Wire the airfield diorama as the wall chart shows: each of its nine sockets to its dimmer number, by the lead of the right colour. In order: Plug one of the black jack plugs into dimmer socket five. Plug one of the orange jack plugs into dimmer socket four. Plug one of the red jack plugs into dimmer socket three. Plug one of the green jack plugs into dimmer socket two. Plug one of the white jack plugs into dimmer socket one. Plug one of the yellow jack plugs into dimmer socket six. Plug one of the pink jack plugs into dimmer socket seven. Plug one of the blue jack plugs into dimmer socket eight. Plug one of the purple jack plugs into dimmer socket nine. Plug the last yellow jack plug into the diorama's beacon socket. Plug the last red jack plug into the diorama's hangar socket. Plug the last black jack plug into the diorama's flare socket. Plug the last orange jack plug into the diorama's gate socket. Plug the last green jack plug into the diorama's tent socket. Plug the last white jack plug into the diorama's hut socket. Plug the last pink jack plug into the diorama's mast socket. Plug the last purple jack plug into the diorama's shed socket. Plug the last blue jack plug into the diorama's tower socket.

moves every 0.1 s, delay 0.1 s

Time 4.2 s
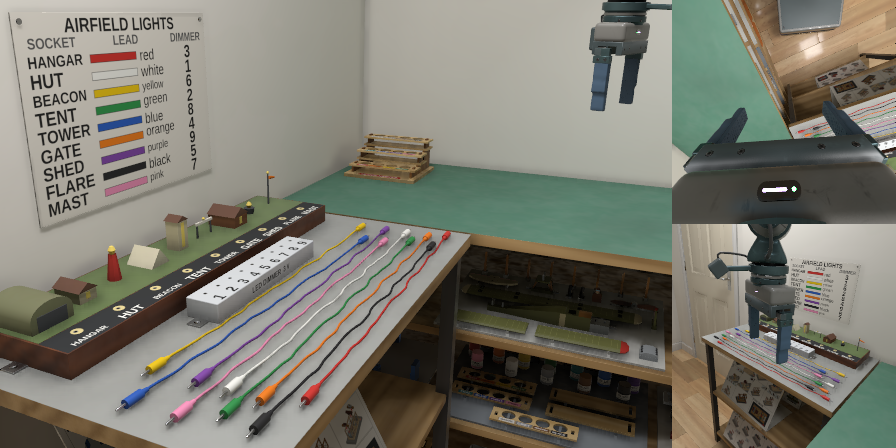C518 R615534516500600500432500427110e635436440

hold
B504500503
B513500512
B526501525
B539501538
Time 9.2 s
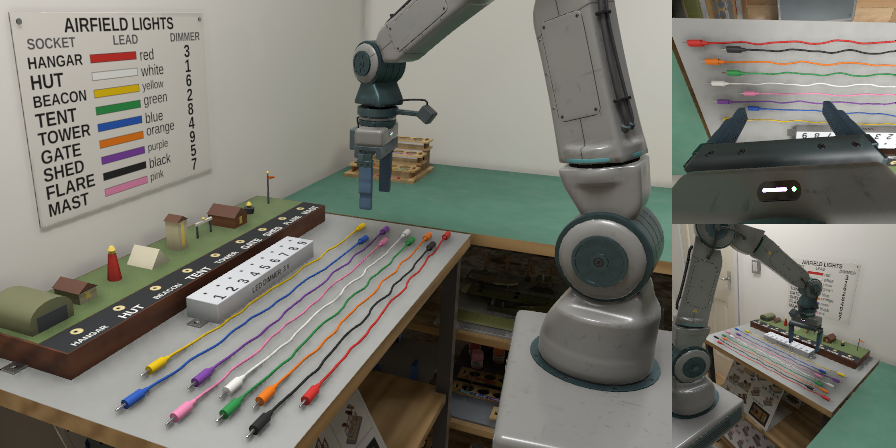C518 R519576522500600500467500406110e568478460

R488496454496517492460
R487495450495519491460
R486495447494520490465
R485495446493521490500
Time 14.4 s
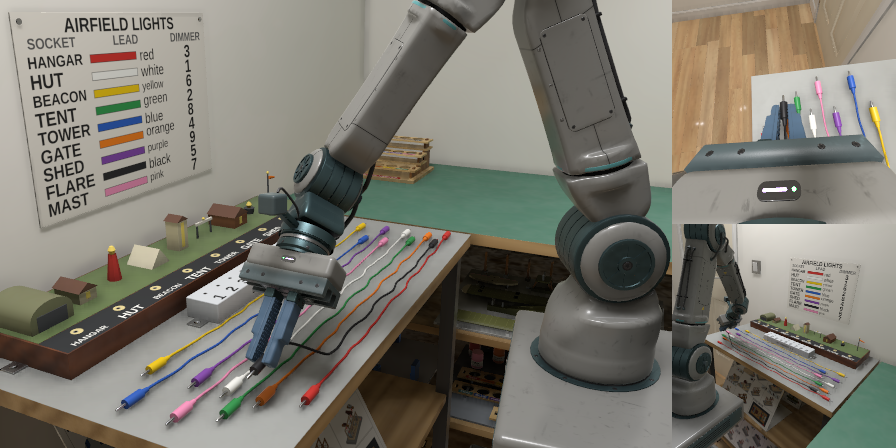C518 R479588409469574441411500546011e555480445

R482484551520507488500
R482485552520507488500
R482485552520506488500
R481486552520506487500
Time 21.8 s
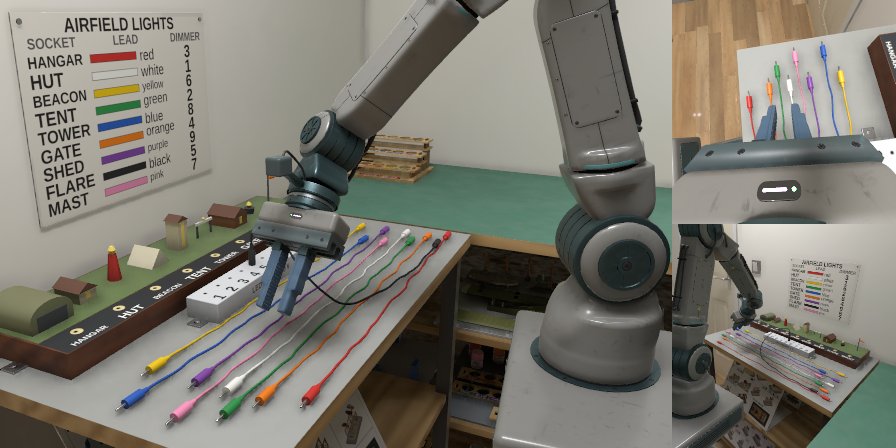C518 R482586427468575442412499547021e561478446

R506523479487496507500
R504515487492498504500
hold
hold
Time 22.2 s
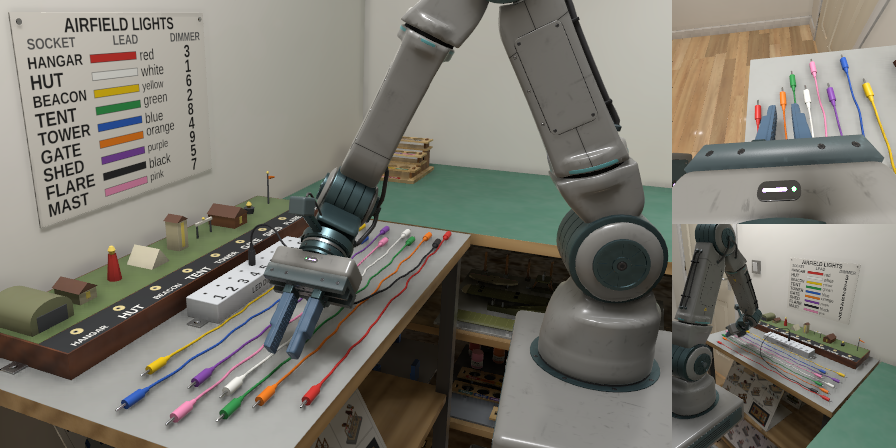C518 R485594419465561429410499544021e550483450

hold
hold
R496504491500499500500
R492508482500499499500
R491512479501499499500
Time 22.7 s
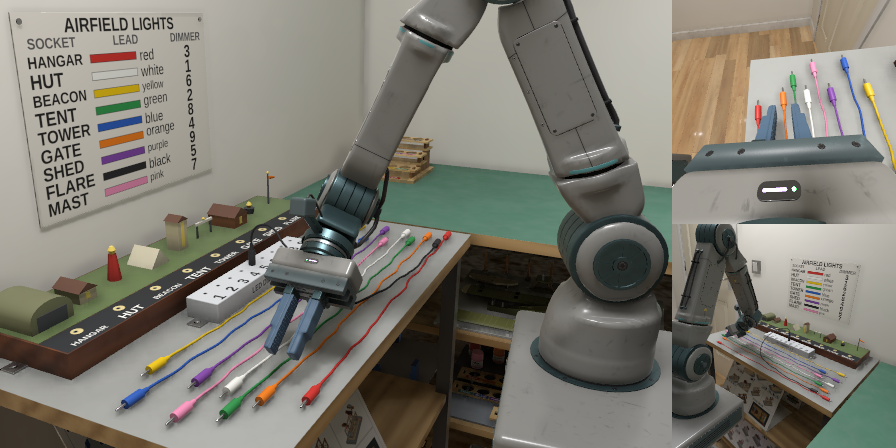C518 R484594418465561429410499543021e548483450

R493513484
R495513489
R496513493
R498509497
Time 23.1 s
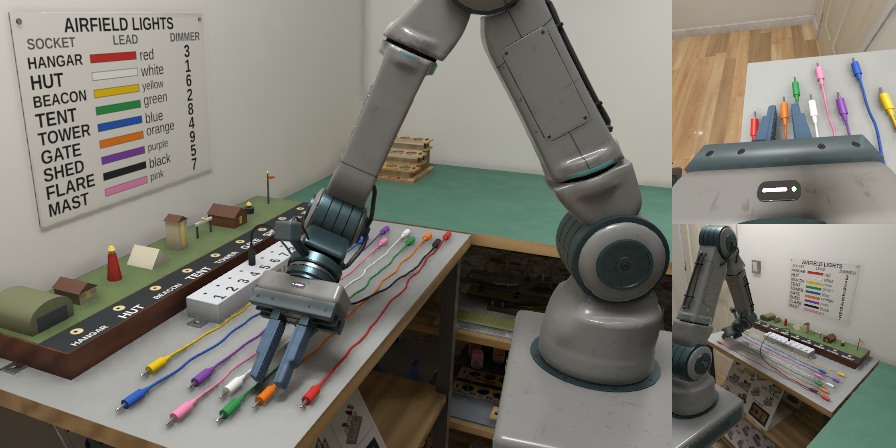C518 R481600411467562429409500542021e542486448

R500505499
hold
R500503500
hold
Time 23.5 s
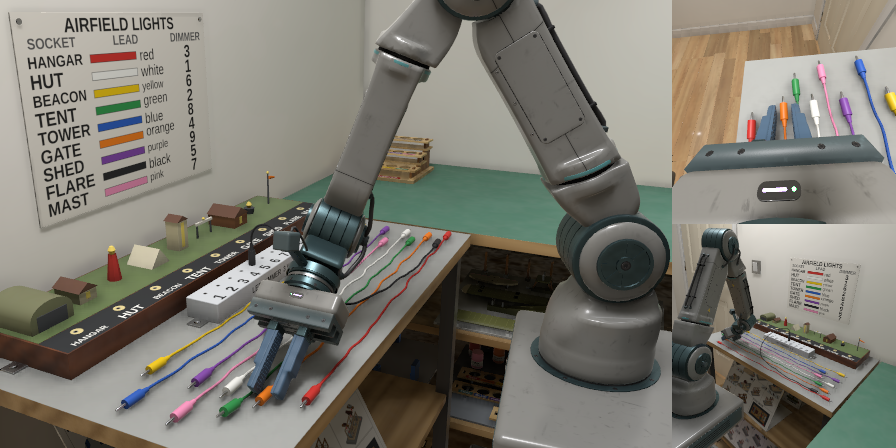C518 R480602410466562429409499542021e540487448

hold
hold
hold
hold
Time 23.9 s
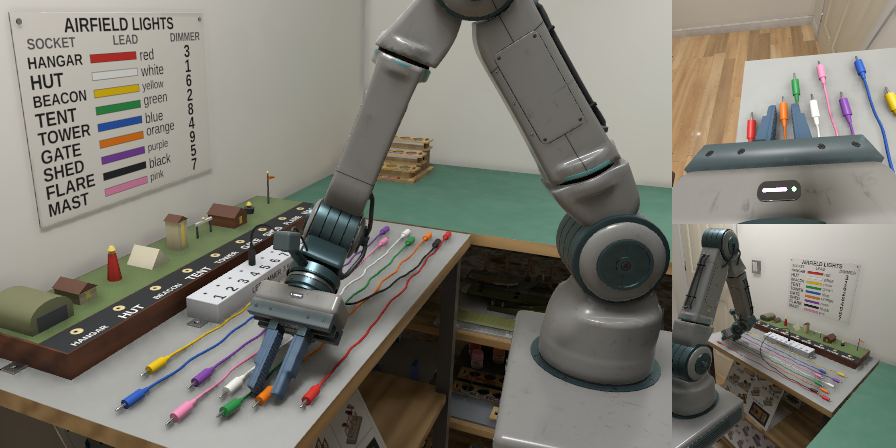C518 R480602410466561429409499542020e540488448

hold
R500503500500500499479
hold
hold
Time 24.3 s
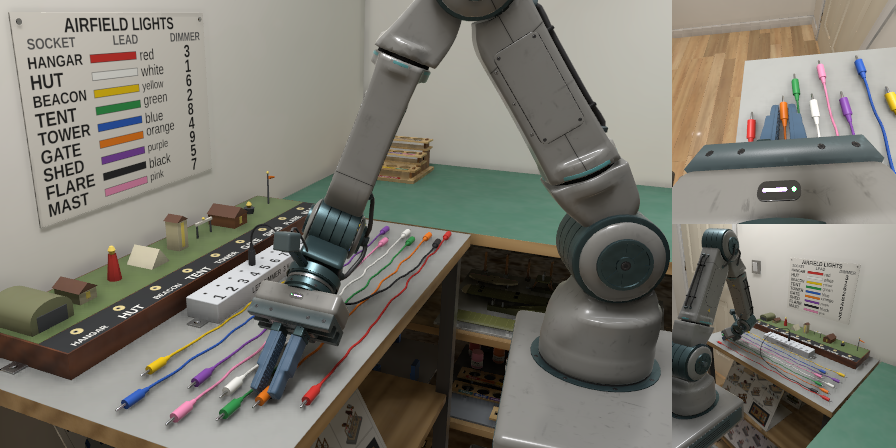C518 R480602410466561429409499542011e540488448

hold
R500496502501500499500
R501482508504501498500
R500468517508502496500
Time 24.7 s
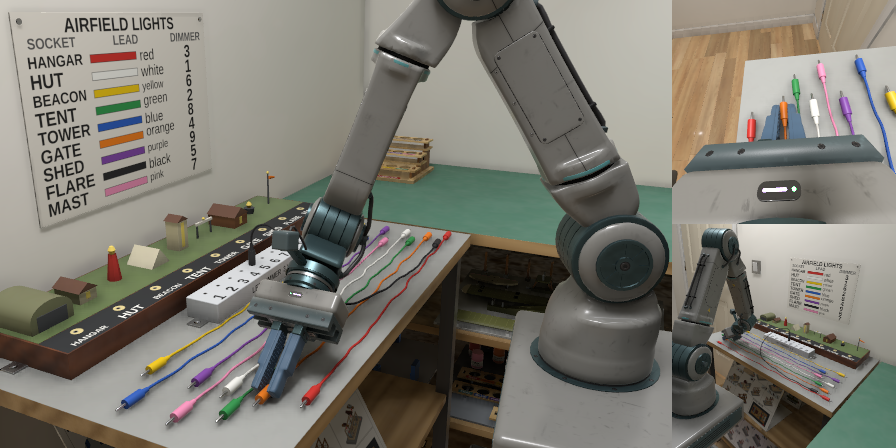C518 R480601411467562429409500542010e540487448

R496463527514503493500
R488467535518505490500
R482474541521507488500
R478480544522507487500
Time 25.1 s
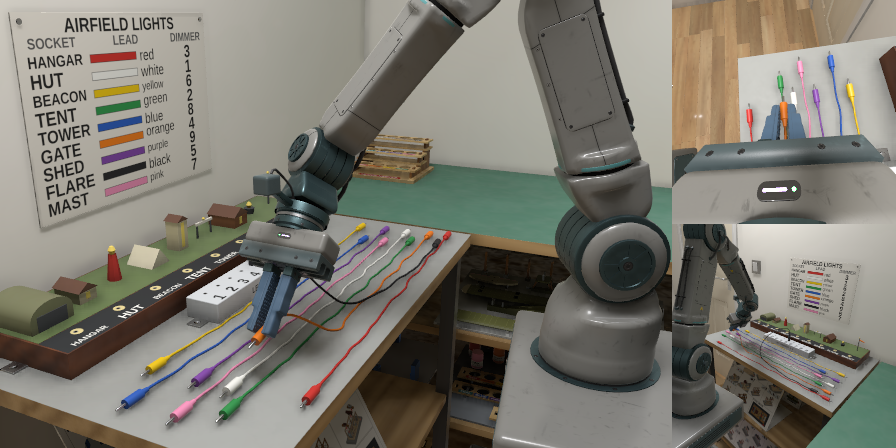C518 R478587423471579446412500548010e556480445

R476482545522507487500
R476483546522507486500
R476484546522508486500
R476485545521507485500
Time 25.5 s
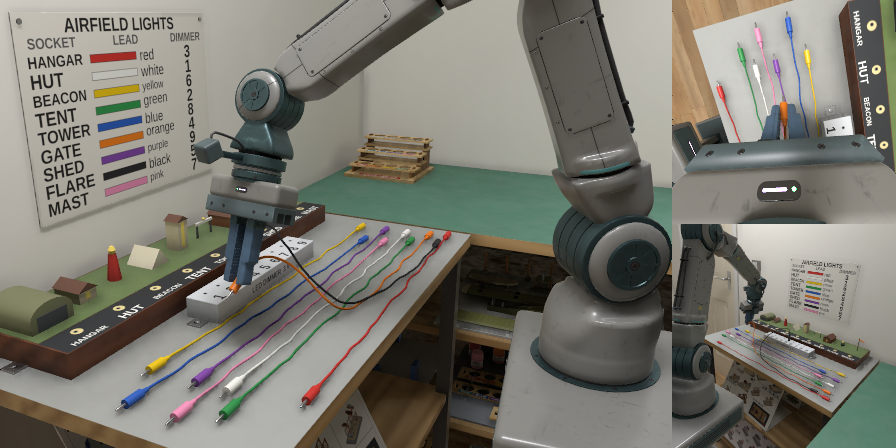C518 R468579442484596476418501557010e555480442

R476485544521507484500e461520485
R475485544520507484500
R475486543520507483500
R478488545519507483500
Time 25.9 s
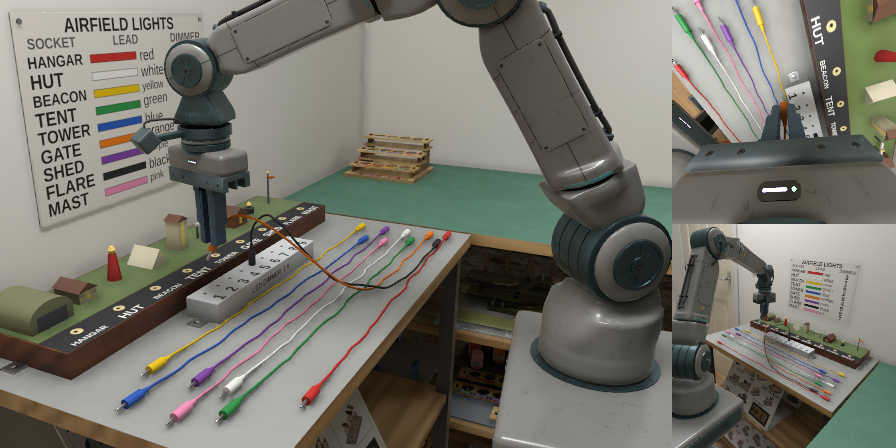C518 R458572460504600505424500565010e540488437

R484492547519507482500
R493496548518507482500
R504503548518507481500
R511514542516506482500
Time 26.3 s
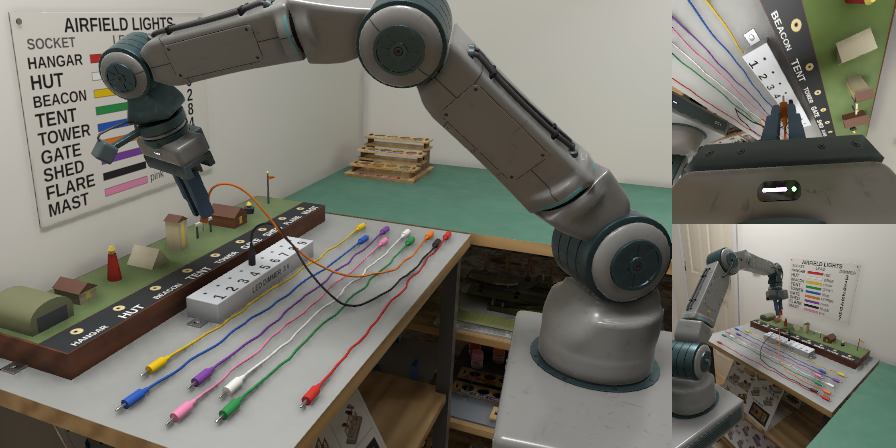C518 R452568479530591528432500573010e520503437

R512529531512505485500
R510538518508503490500
R511538506
R513530497501500499500
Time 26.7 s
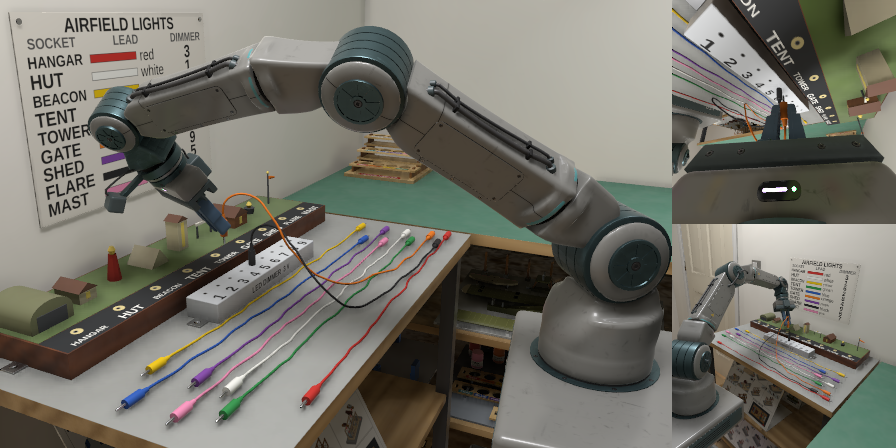C518 R457580490548578539436500577010e510516438

R516518492
R514508493
R509502496
hold
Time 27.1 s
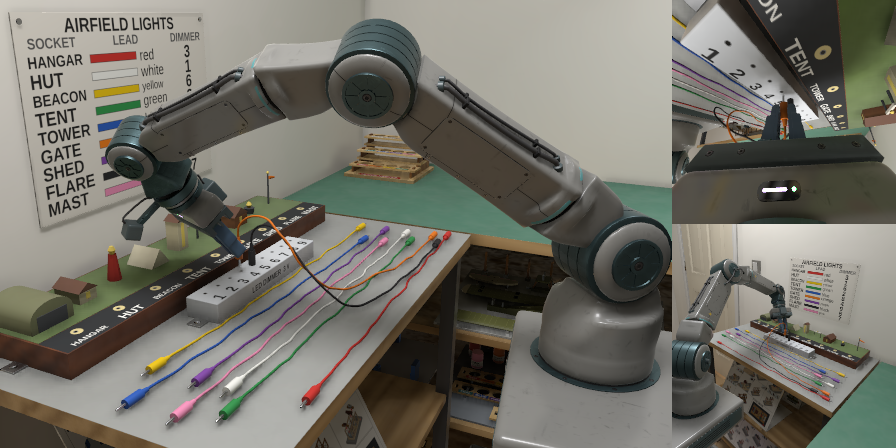C518 R463587488548578540436500577010e512514435

hold
hold
hold
hold
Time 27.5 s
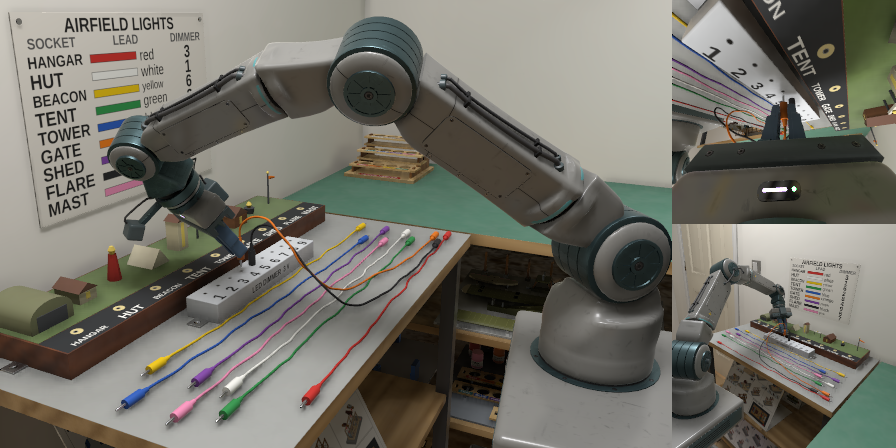C518 R463587488548578540436500577010e512513434

hold
hold
hold
hold
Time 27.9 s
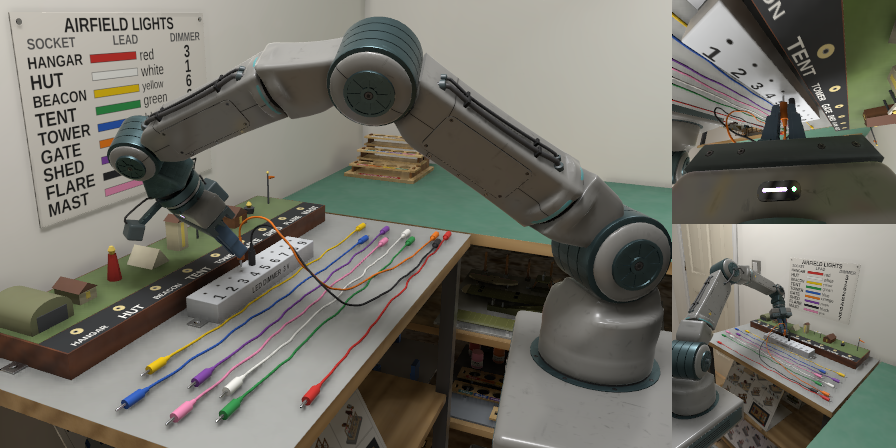C518 R463587488548578539436500577010e512514434

hold
R500502500
R500504500
R500505500
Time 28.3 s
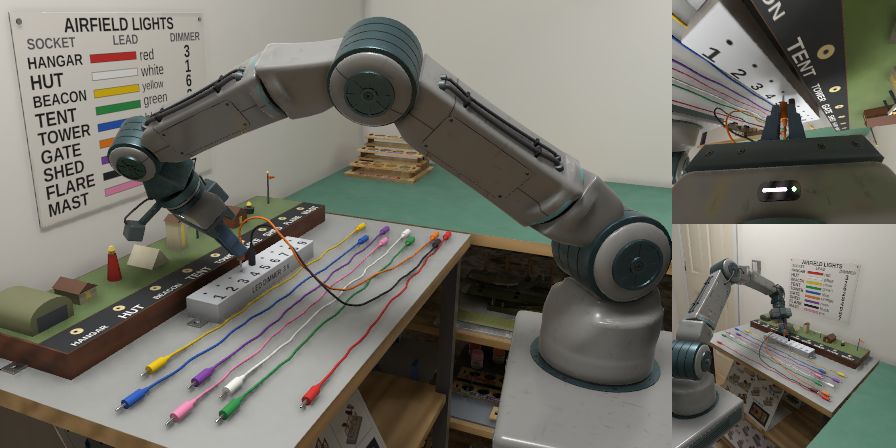C518 R463588488548578539436500577010e512514434

R500506500501500501500
R500506500
R500506500
R500506500
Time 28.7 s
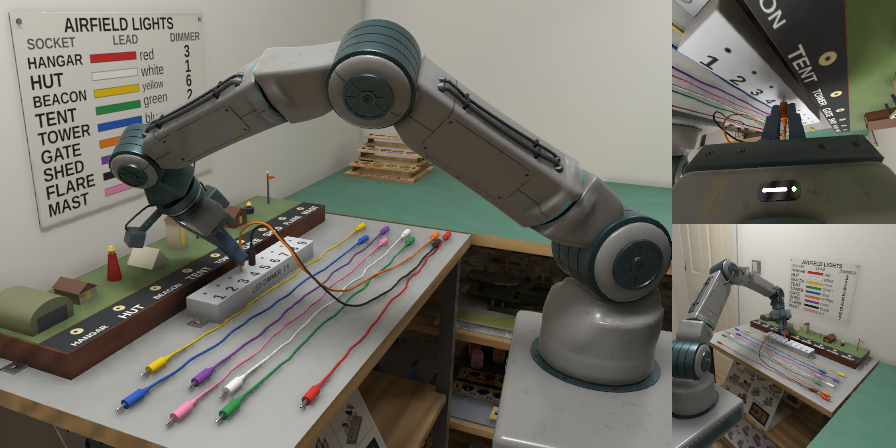C518 R463590488548578540436499577010e512514434

R500507500
R500508500
R500508500
R500510500
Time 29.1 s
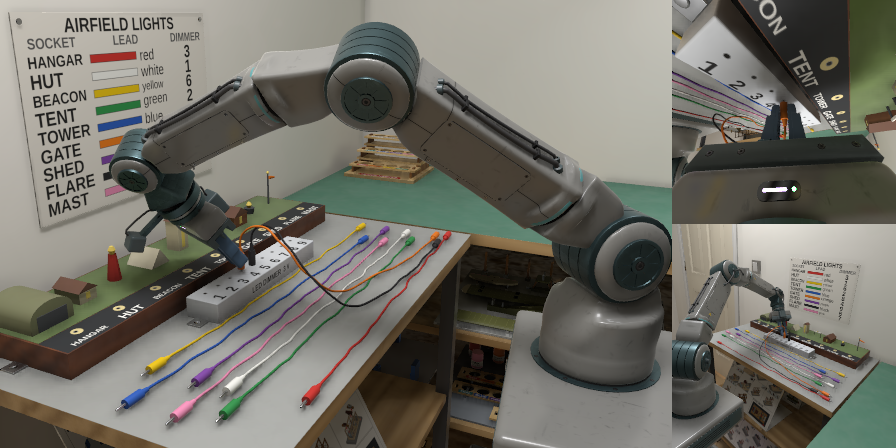C518 R463592488548578541436499577010e511515434

R500511500
R500511500
R500512500
R499501500500500500500
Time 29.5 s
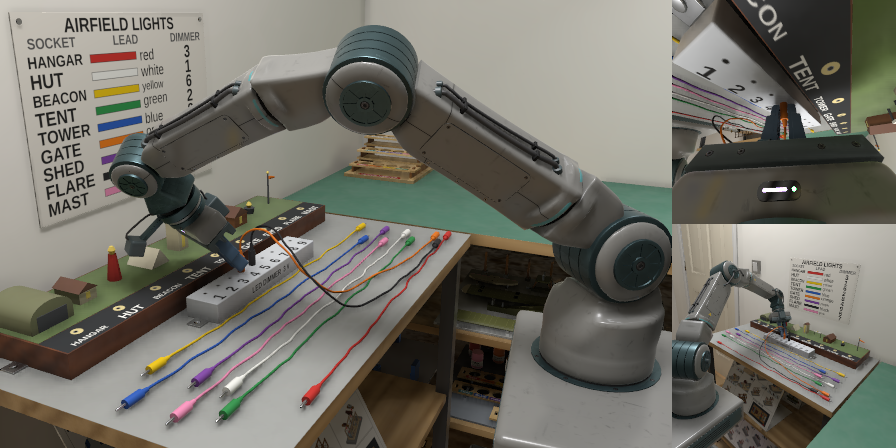C518 R463593488548578541436499577010e510516433

R500499500499500500500
hold
hold
hold
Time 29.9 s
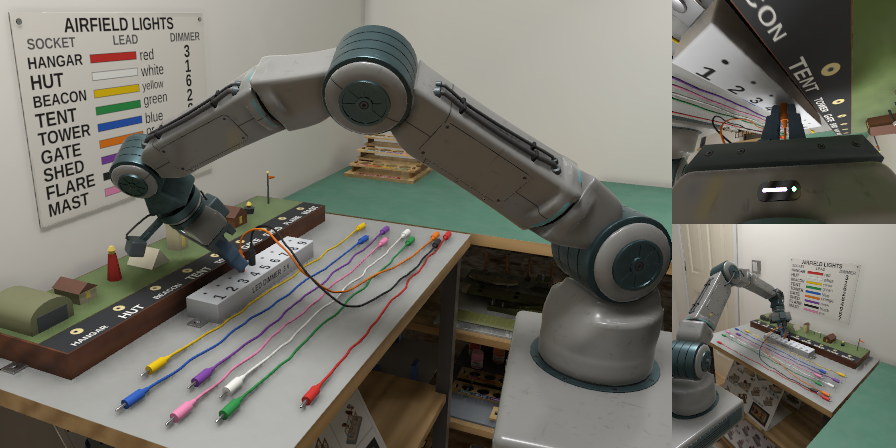C518 R463593488548578540437499577010e511516434

hold
R500499500500500500510
R500499500499500500500
hold
R497489497
R492474492
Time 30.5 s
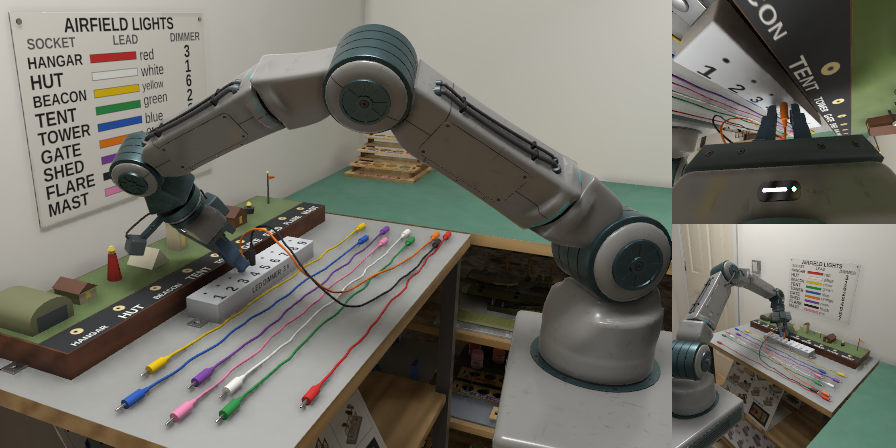C518 R463593488548578540436500577020e511516434

R492462485496498506500
R495460478490495513500
R506466470485493517500
R515478463482492518500
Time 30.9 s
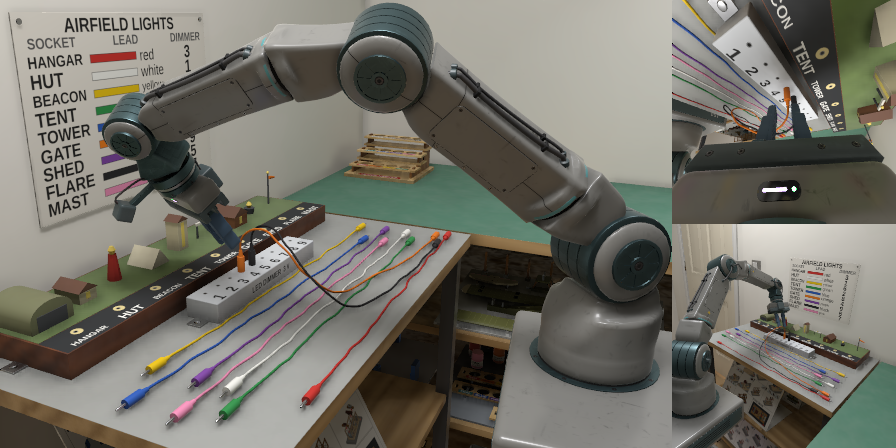C518 R460580482540585536434499575020e517507433

R522490459481492518500
R525495458481493518500
R526500459480493518500
R526502459479493517500
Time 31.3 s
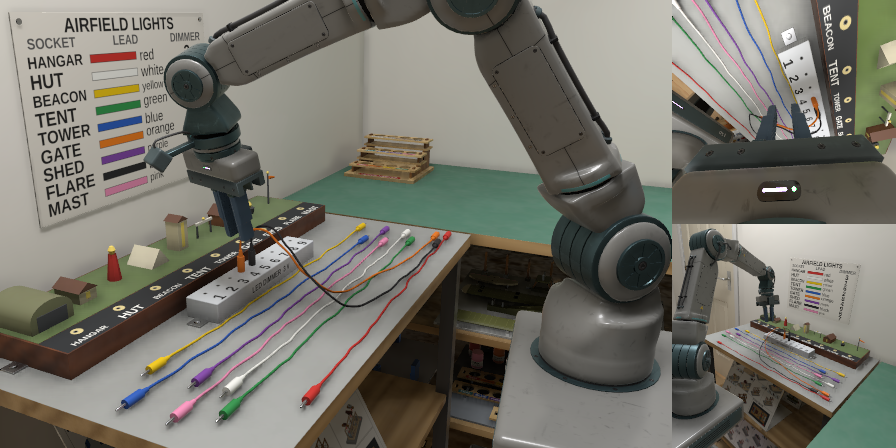C518 R468574466512598515426499567020e541487435

R527504460479493516500
R526505459479493516500
R526507460479493516500
R526509461478492515500
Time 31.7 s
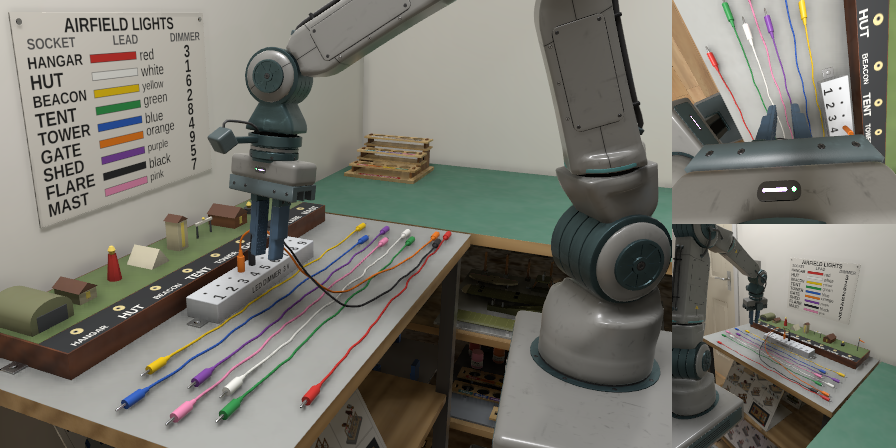C518 R479575449488598485419499559020e563478441

R526513462477492514500
R525518464477492513500
R522523467477492512500
R519528470477492511500
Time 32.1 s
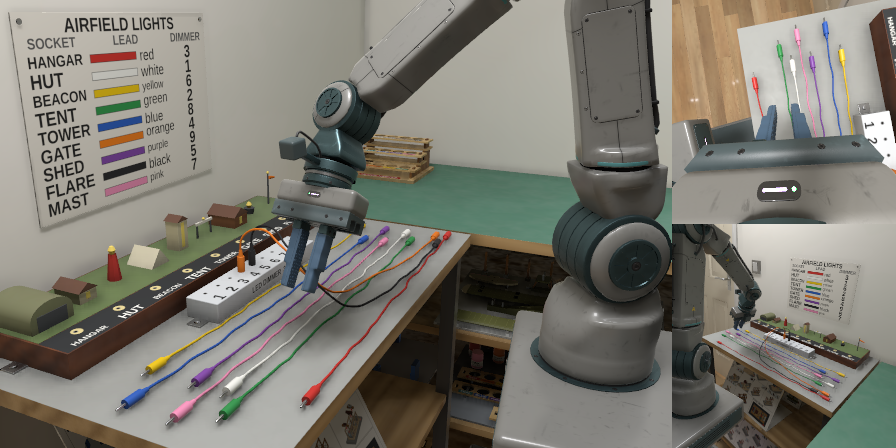C518 R490581432472584453413499550020e572475444

R516527475480494510500
R513524481485496508500
R508516488491498504500
R503508495
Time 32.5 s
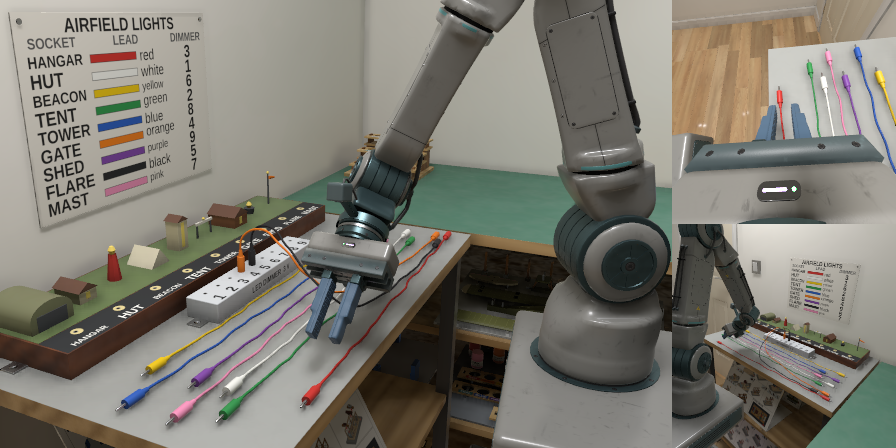C518 R497592422467564430409499542020e559479446

hold
hold
R500500500500500500500
hold
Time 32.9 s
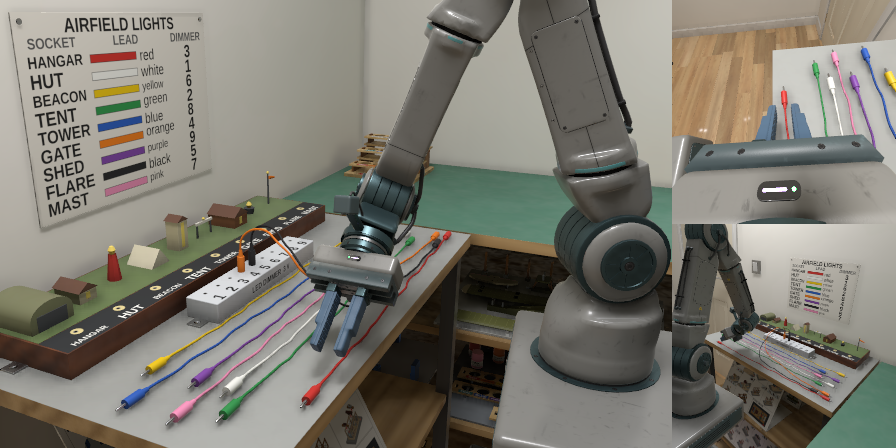C518 R498594420467561428409499541020e555480446

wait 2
R496504491
R491508481
R490512479
R492514483501499499500
